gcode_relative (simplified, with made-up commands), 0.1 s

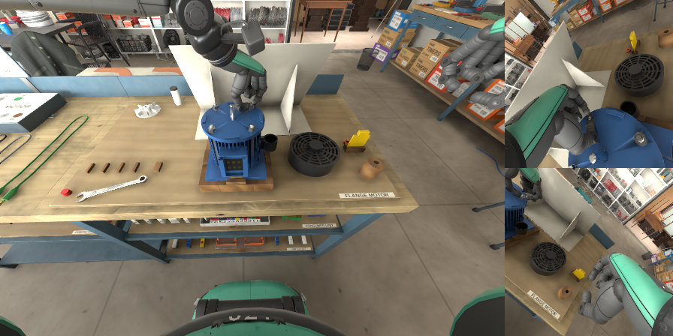R 381 -332 276, 1 0 -100, 98 18 1, 11, tips 17 28 106, 18 65 107, 7 43 74, -10 40 66, -21 39 60. L 522 -11 179, 0 0 -100, -72 69 1, 4, tips 17 -33 106, 18 -60 108, 6 -43 74, -10 -41 66, -21 -39 60. Base. Head -2 43. Camera 144 -3 410, 63 -2 -78, -3 -100 0

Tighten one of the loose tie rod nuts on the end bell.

T1 G91 G1 X0.0 Y0.0 Z0.0 A0.0 B0.0 C0.0 S11.0
T2 G91 G1 X-0.1 Y0.9 Z-0.1 A0.1 B0.0 C1.0 S0.0
T2 M100 (thumb) 0.1 -1.6 0.1
T2 M100 (index) 0.2 1.3 0.1
